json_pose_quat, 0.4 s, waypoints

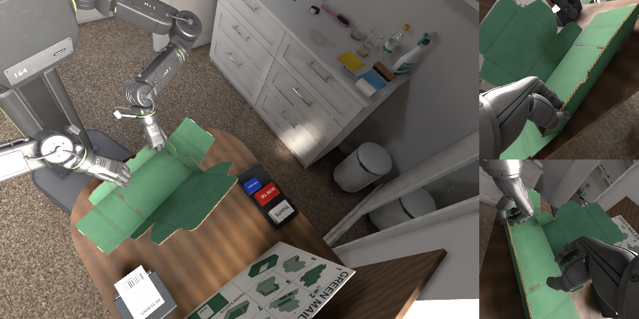R 453 -95 123, 3 3 -100, 83 55 5, 30, tips 13 18 105, 17 60 105, 3 60 105, -10 61 102, -23 63 92. L 432 68 50, -9 3 -100, -94 34 9, 0, tips 15 -27 103, 17 -38 104, 4 -35 101, -10 -38 103, -24 -40 92. Base. Camera 797 -266 888, -11 51 -86, 82 54 22
{"right": {"position": [0.453, -0.095, 0.123], "rotation": [0.006, 0.472, 0.881, 0.023], "gripper": 0.030, "thumb": [0.013, 0.018, 0.105], "index": [0.017, 0.060, 0.105], "middle": [0.003, 0.060, 0.105], "ring": [-0.010, 0.061, 0.102], "little": [-0.023, 0.063, 0.092]}, "left": {"position": [0.432, 0.068, 0.050], "rotation": [0.028, 0.573, -0.818, -0.037], "gripper": 0.000, "thumb": [0.015, -0.027, 0.103], "index": [0.017, -0.038, 0.104], "middle": [0.004, -0.035, 0.101], "ring": [-0.010, -0.038, 0.103], "little": [-0.024, -0.040, 0.092]}, "base": [0.000, 0.000, 0.000]}

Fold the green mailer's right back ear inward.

{"right": {"position": [0.488, -0.154, 0.135], "rotation": [0.012, 0.304, 0.951, 0.047], "thumb": [0.013, 0.018, 0.104]}, "left": {"position": [0.430, 0.068, 0.041], "rotation": [0.031, 0.571, -0.819, -0.042], "thumb": [0.017, -0.058, 0.088], "index": [0.015, -0.023, 0.096], "little": [-0.023, -0.040, 0.092]}}
